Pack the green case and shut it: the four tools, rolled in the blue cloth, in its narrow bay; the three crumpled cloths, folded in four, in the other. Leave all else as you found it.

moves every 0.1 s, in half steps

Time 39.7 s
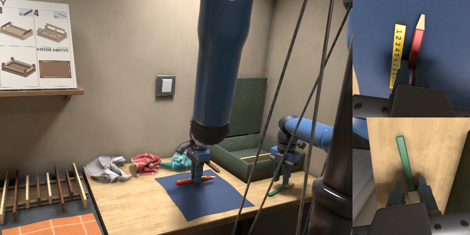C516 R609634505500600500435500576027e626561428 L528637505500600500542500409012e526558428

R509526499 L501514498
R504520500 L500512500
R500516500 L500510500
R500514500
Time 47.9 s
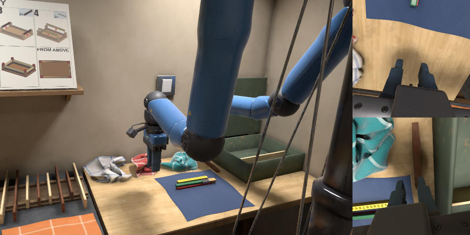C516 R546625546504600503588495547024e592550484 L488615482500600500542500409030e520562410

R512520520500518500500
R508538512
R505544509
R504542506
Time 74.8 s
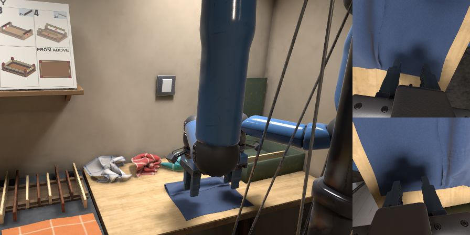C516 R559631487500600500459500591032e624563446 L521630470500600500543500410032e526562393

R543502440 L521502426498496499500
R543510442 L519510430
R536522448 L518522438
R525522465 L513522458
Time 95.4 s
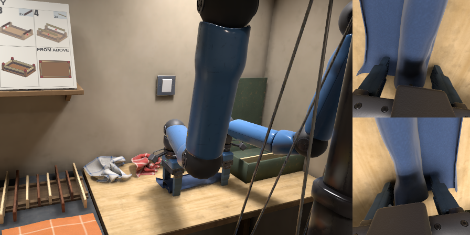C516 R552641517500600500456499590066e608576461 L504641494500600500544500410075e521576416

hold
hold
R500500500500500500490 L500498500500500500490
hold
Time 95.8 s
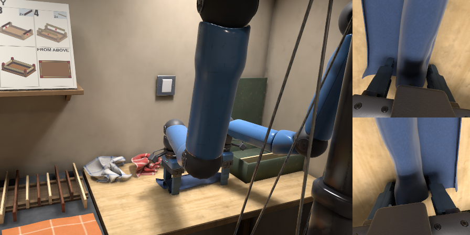C516 R552641517500600500456499590056e608576461 L504641494500600500544500410056e521576416

hold
R500500500500500500490 L500500500500500500490
hold
hold
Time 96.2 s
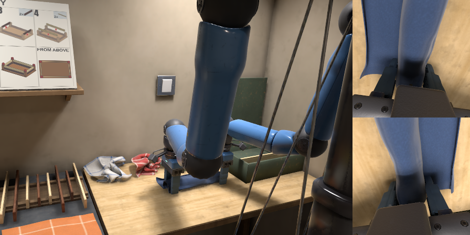C516 R552641517500600500456499590046e608576461 L504641494500600500544500410046e521576416

hold
hold
hold
hold
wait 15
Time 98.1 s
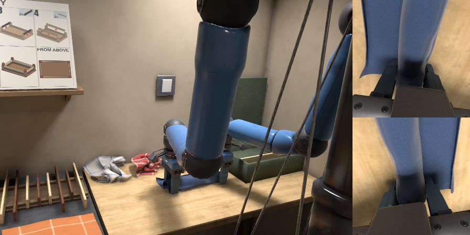C516 R552641517500600500456499590046e608576461 L504641494500600500544500410046e521576416

hold
hold
hold
hold
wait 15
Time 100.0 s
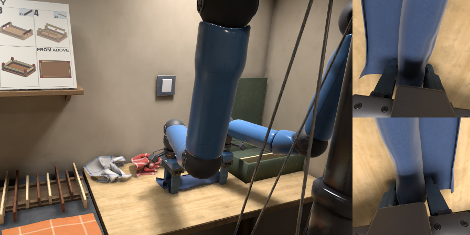C516 R552641517500600500456499590046e608576461 L504641494500600500544500410046e521576416

hold
hold
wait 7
R501500498498500499490 L500500500500500500490
hold
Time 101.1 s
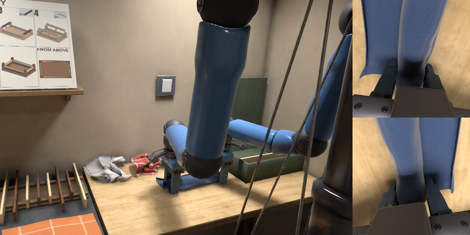C516 R552641517500600500456500590046e608576461 L504641494500600500544500410046e521576416

hold
hold
hold
R500500500
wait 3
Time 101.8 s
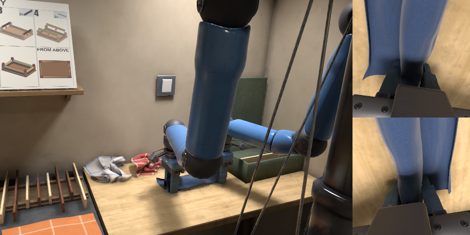C516 R552641517500600500456500590036e608576461 L504641494500600500544500410036e521576416

hold
hold
hold
hold
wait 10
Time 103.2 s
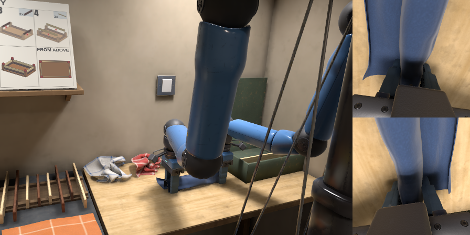C516 R552641517500600500456500590036e608576461 L504641494500600500544500410036e521576416

hold
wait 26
R500500500500500500490 L500500500500500500490
hold
hold
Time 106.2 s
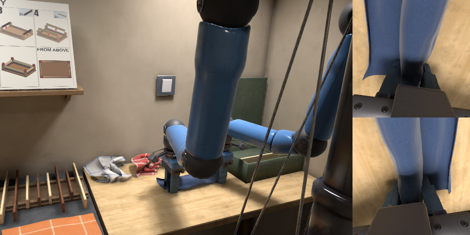C516 R552641517500600500456500590036e608576461 L504641494500600500544500410036e521576416

hold
hold
hold
hold
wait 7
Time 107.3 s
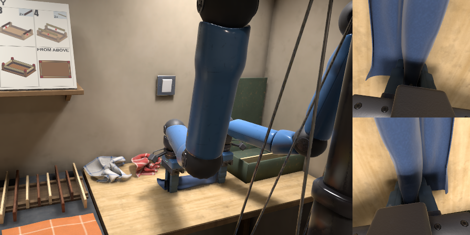C516 R552641517500600500456500590026e608576461 L504641494500600500544500410027e521576416

hold
hold
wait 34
R500500500500500500490 L500500500500500500490
hold
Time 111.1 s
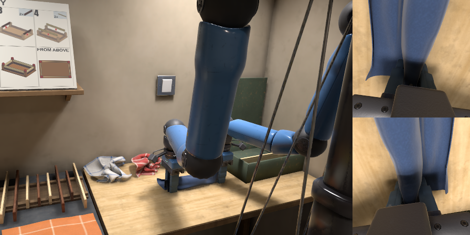C516 R552641517500600500456500590025e608576461 L504641494500600500544500410027e521576416

hold
hold
R500500500500500500497 L500500500500500500497
hold
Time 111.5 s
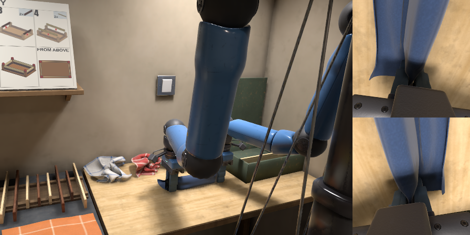C516 R552641517500600500456500590014e608576461 L504641494500600500544500410014e521576416

R500500500500500500493 L501500498500500500493
R500500500500500500493 L501500498500500500493
R503500499500500500495 L498500499498500499495
R502500501500500500495 L498500499498500499495
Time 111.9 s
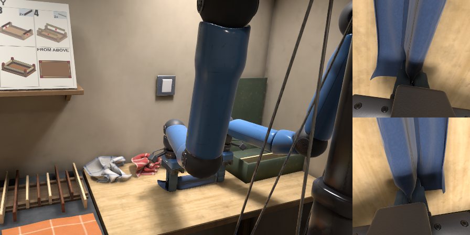C516 R552641517500600500456500590008e608576461 L504641494500600500544500410010e521576417

L500500500500500500495
hold
hold
hold
R500494500 L500492500
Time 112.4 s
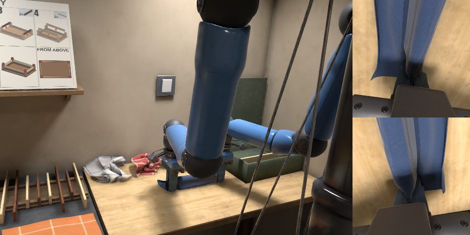C516 R552641517500600500456500590008e608576461 L504641494500600500544500410009e521576417

R500486500 L500486500
R500482500 L498482499
R501482498 L498482499
R501484498 L500482500
